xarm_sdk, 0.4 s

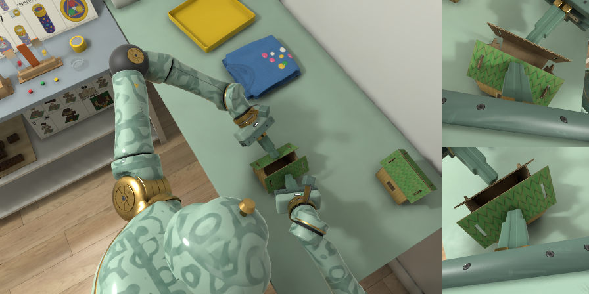R 467 124 95, 41 71 -58, 86 -50 0, 0. L 481 208 108, 13 -82 -56, -99 -15 -1, 0. Base. Camera 136 -85 1058, 22 38 -90, 81 -59 -5
right.set_servo_cartesian([467.0, 123.6, 94.6, -179.7, -54.9, 59.6])
right.set_gripper_position(0)
left.set_servo_cartesian([480.7, 207.6, 108.2, -178.9, -56.0, -82.3])
left.set_gripper_position(0)
base.move(0.0, 0.0, 0.0)

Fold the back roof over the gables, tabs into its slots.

right.set_servo_cartesian([470.0, 142.3, 97.3, -179.6, -55.0, 59.5])
right.set_gripper_position(1)
left.set_servo_cartesian([480.2, 207.1, 102.9, -179.1, -55.5, -82.1])
left.set_gripper_position(1)
base.move(-0.1, 0.0, 0.0)
